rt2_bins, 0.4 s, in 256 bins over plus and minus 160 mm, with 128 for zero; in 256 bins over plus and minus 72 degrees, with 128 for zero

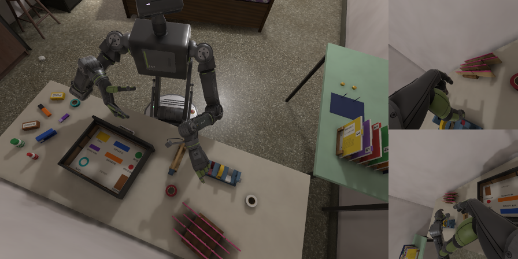R 413 -60 353, 8 99 -15, 91 -13 -38, 96, tips 15 -12 123, 21 106 124, 4 106 125, -13 107 122, -28 104 102. L 621 270 130, 35 32 -88, -83 -33 -45, 49, tips 15 -3 124, 15 -90 126, 6 -44 74, -10 -40 66, -21 -39 59. Base. Camera 810 213 1024, -42 1 -91, -10 99 5

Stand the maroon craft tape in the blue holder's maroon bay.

0 128 128 128 128 128 128 0 128 128 128 128 128 128 128 128 128 128 128 128 128 128 128 142 97 119 104 121 142 126 128 128 128 128 128 128 128 128 128 128 128 128 128 128 128 128 128 128
